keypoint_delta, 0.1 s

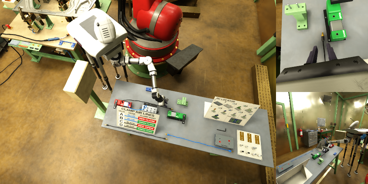R 283 1523 503, 59 79 -17, -17 -9 -98, 30. Base. Camera 1615, -2 92 40, 100 2 0

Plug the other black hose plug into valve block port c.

R525526486522481496514488498
